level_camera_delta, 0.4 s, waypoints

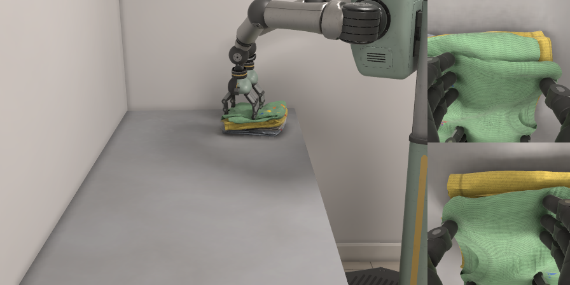R 117 681 2385, -1 100 -6, 97 0 -24, 96, tips 0 -58 145, 23 56 147, 0 56 146, -23 57 146. L 85 678 2258, 1 100 7, -97 0 25, 96, tips 0 57 145, 23 -56 147, 0 -56 147, -23 -56 146. Base. Camera 763, -1 33 94, 100 3 0

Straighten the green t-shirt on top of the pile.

R500487500500500500501t500500500i500500500m500500500r500500500 L499487500500500500501t500500500i500499500m500500499r500500500 B500500500
